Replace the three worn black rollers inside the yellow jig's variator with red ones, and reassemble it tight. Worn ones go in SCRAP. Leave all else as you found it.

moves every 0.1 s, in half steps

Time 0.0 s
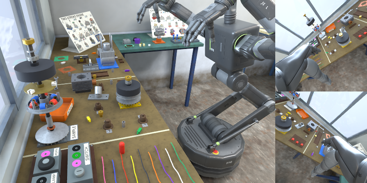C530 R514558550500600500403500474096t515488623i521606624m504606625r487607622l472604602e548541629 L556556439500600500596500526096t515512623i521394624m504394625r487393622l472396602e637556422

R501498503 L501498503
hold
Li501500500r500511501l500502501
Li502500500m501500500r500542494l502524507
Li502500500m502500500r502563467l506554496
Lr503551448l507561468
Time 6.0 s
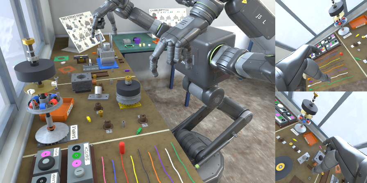C530 R460560478500600501411501454059t515496624i516597625m506544574r490540566l479539560e477543562 L521558377500600500594500533085t515504624i524406626m506402625r490460566l479461560e604557372

R515544576500482500500t500512500i500487500 L472528580500572500500t500489500i500511500m500512500
R516552590500480500500t500512500i500487500 L467534592500584500500t500487500i500511500m500512500
R517556597498478499500t500514500i500487500 L466536599500590500500t500486500i500510500m500512500e467510497
R519558597500478500500t500512500i500487500 L465538598499592502500t500495500i500505500m500505500e455508498
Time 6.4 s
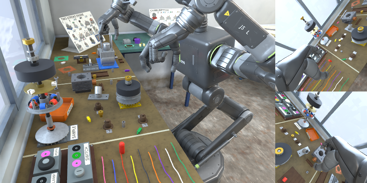C530 R463570493500600500418500443037t515511624i516581625m506544574r490540566l479539560e478553581 L515564394501600500598499480055t515489624i524420626m506417625r490460566l479461560e599559371

R519558597500478500500t500511500i500488500 L465538598502592501500t500497500i500503500m500505500e441506501
R520558596500478500500t500509500i500489500 L465538598502592501500t500501500m500501500
R520558596501478498500t500509500i500496500 L465538598502594501500t500491499i500505499m500505499r500500498l500499499
R520556591501478498500t500508500i499496500 L465538596502592501500t500499500i500500499m500502500r500500499
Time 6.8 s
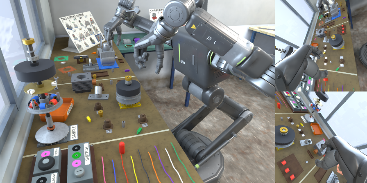C530 R467582512500600500428500431018t515523624i516568625m506543574r490540566l479539560e487565602 L507572413500600500568500426048t515485624i524424625m506421625r490460566l479461560e585561372

R517548581500480500500t500503499i500495499r500500499 L465538596500594500500t500494500i500502500m500504500e390508527
R515540567500484500500t501515495i502480494m500500498r500500497l500500498 L465538596500592500500t500501500i500498500m501500500r500500501
R510526548500490500500t500502500i500498500m500500501r500500499l500499500 L467538597500592500500t500501500l500501501
R507518529501494498500t501513497i501491497m500500499r500500499l500500499 L467540597502592501500i500498500
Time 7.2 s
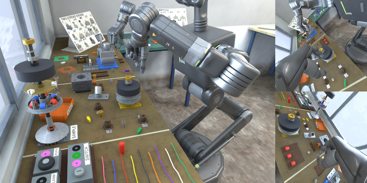C530 R469591526500600500436500423000t516534622i517555622m506543573r490540565l479539558e500573615 L500580432501600500511500401044t515483624i524424625m507424625r490460566l479461559e563563379

R503506512t499493502i498510503m500500501r500500501l500500501 L466540594502592501500e378512576
R503500503500498500500t499495502i499507502r500500501 L466540594500592500500e383510589
Rt499492502 L466538594499592502500e388508604
L467538592499592502500e398504615
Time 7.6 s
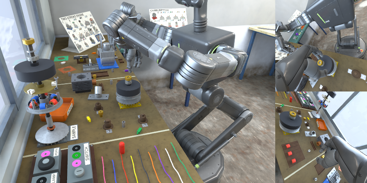C530 R469592528500600500437500422010t515529624i515564625m506543574r490540566l479539559e502575617 L493588450501600500450500413046t515484624i524423625m507423625r490460566l479461560e539566395

L470536585500592500500e413498622
L476538570500592500500e434470619
L487536545502592501500e464428604
L497534518501592503500e492400590
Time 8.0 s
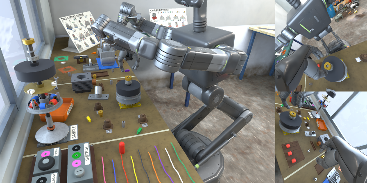C530 R469592528500600500437500422011t515528624i515565625m506543574r490540566l479539559e502574617 L488596465501600500409501459046t515484624i524423625m507423625r490460566l479461560e526560418

L501534503501592503500e502408588
L503532499501590503500e501434579
L501532498500586500500e499464563
L502530496500578500500e496486540
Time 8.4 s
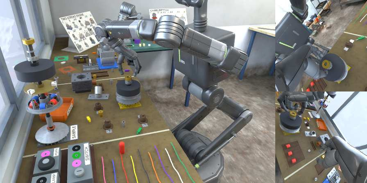C530 R470592528500600500437500422011t515528624i515565625m506543574r490540566l479539559e502574617 L488603465500600500402500518046t515484624i524423625m507423625r490460566l479461560e526546432

L503520497500560500500
L504512500500538500500
L504504500500518500500
hold
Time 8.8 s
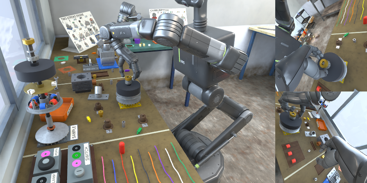C530 R470592528500600500437500422011t515528624i515565625m506543574r490540566l479539559e501574617 L488606465500600500412500547046t515484624i524423625m507423625r490460566l479461560e526545435

R503498499
hold
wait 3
R505496498
L504498500
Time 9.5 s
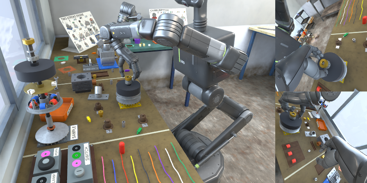C530 R470592528500600500437500422011t515528624i515565625m506543574r490540566l479539559e501574617 L488606465500600500412500547046t515484624i524423625m507423625r490460566l479461560e526545434

hold
R503496499
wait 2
L502500496t500495500i500504500m500504500
L502504496
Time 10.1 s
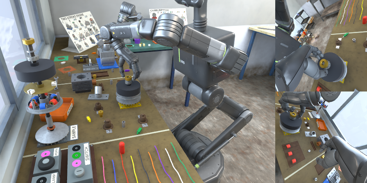C530 R470592528500600500437500422011t515528624i515565625m506543574r490540566l479539559e501574617 L488606465500600500412500547042t515482624i524425625m507425625r490460566l479461560e526545434

L502506496t500495500i500504500m500504500
L501506498t500496500i500504500m500504500
L501502498t500496500i500504500m500504500
Li500504500m500504500
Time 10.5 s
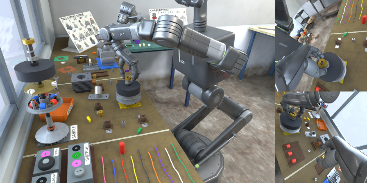C530 R470592528500600500437500422011t515528624i515565625m506543574r490540566l479539559e501574617 L487608465500600500412500547032t515477624i524430625m507430625r490460566l479461560e526546434

Lt500496500i500504500m500504500
Lt500496500i500504500m500504500
Lt500501500i500504500m500504500
Li500504500m500499500
Lt501485497i499505499m499506498r500500499l500499499
L503498499500476500500t502470490i498512496m499512495r500500497l501500497e495516491
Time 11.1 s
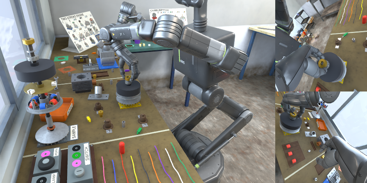C530 R470591528500600500437500422011t515528624i515565625m506543574r490540566l479539559e501574617 L487608465500600500412500547027t515476624i524434625m507433625r490460566l479461560e526546434

L503498499502432501500t503469489i498513495m499514494e492540468
L503498499502396501500r500500497l501500497e492566438
L504498500502380501500t506469488i498515495m499515494r500500497l501500497e503562421
L504498500500376500500t507466486i497517494m499517493
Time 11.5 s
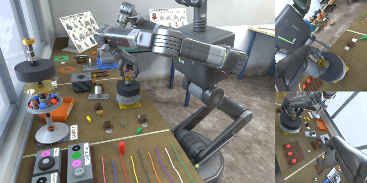C530 R470592527500600500437500422011t515528624i515565625m506543574r490540566l479539559e501574617 L487608465500600500400500491023t514473624i524435625m506434625r490460562l479461556e525556424

L504498500500378500500t506464484i497518493m500517492r500500497l500500498
L504498500501402498500r500500497l500500498
L505498498501446498500l500500498
L504498500500482500500i497517494r499499497l500499498
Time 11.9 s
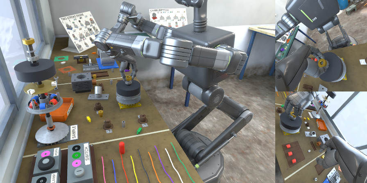C530 R470591528500600500437500422011t515528624i515565625m506543574r490540566l479539559e502574617 L487608465501600500426500433023t514473624i524435625m507434624r491460559l479461553e531558410

hold
hold
L504498500500460500500t505467486i497515495m499515494r500499499l500499499e516526463
L505498498500416500500t504472490i498512496m499512495
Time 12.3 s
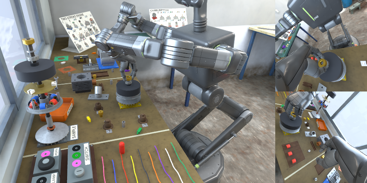C530 R470592528500600500437500422011t515528624i515565625m506543574r490540566l479539559e502574617 L487608465500600499433500426023t515473624i524435625m507435624r490459557l479460552e532559408

L503498497500390500500t503476492i498510497m499510496r500498499l500499499
L505498498499388502500t503479494i499509498m499509497l500499499
L504498500499386502500t503482495m500508498e574460440
Re502502501 L504498500501386503500t503483495i498509497m500508497e575434458
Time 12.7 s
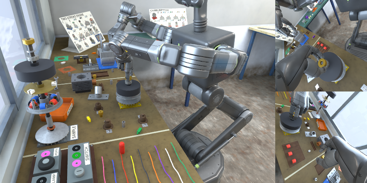C530 R470591528500600500437500422011t515528624i515565625m506543574r490540566l479539559e502574617 L487607465501600499502499400024t515473624i524434625m506434625r490457556l478458551e545557393

L503498499501392503500t503484496i498508498
L503498499499398502500t503485496i498507498m500507497e557394514
L504498500500406500500t502486496m500506498
L504498502499412502500e541358587
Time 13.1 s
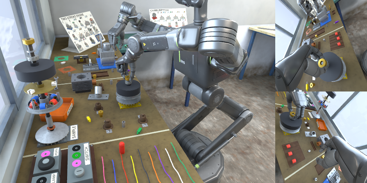C530 R470591528500600500437500422011t515528624i515565625m506543574r490540566l479539559e502574617 L487607465501600500565499424025t516474624i523434625m506434625r490457556l478458550e556538394

L504498502499414502500i499507498e538344636
L504498502499414502500
L504498500500414500500e536368735
L505498498498418499500t503486497i499506499e528416708
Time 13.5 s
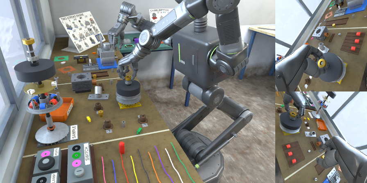C530 R470591527500600500437500422011t515528624i515565625m506543574r490540566l479539559e501575617 L487607465501600501596500472025t514474624i523434625m506434625r490457556l478458550e563510426

L503498497497428501500e514464630
L503498497497438501500e501492559
L503498497499442502500e492500529
L503498497500436500500e482508516
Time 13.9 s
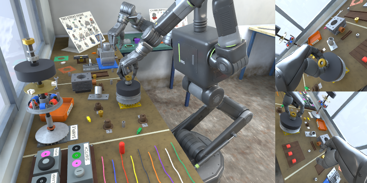C530 R470592527500600500437500422011t515528624i515565625m506543574r490540566l479539559e501574616 L487607465500600501599500517025t515473624i523433625m506433625r490457556l478458550e564506443

L503498499498416499500e463518506
L503498499498398499500e441534496
L503498499498390499500e422548488
L503498499500388500500e411562484
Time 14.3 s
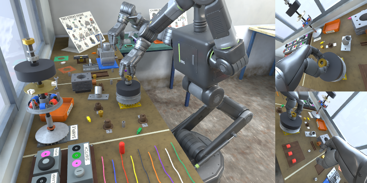C530 R470592528500600500437500422011t515528624i515565625m506543574r490540566l479539559e501575616 L487607465500600500569500572025t516473624i523433626m506434625r490457556l478458550e555511443

L503498499500388500500e408574482
L503498499500386500500e405588479
L503498499500386500500e409600474
L503498499500388500500t501488497i499508498e417610471
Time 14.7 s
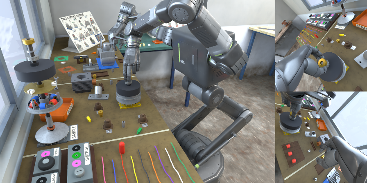C530 R470591528500600500437500422011t515528624i515565625m506543574r490540566l479539559e501574616 L487607465499600500499500600025t516473624i523433626m506434625r490457556l478458550e537527438

L503500497501388498500e435596483
L503498497501402498500t500493499i499505499m500504499e465550511
L503496499498442499500t500498500i500501500m500501500
L504494500t501500500i500498500m500499500
